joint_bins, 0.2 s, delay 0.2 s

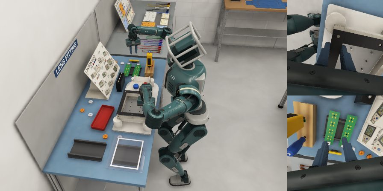R joints 112 76 -91 101 -81 109 -83, 400 -422 231, 0 0 -100, 95 31 0, 32. L joints 116 50 -107 139 103 -80 -13, 291 160 138, 0 0 -100, 99 -14 0, 24. Torso joints 379. Base. Camera 265 1319 1364, 3 -73 -68, -100 -2 -2

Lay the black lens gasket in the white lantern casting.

128 128 128 128 128 128 128 73 128 128 128 128 128 128 128 0 128 128 128 128
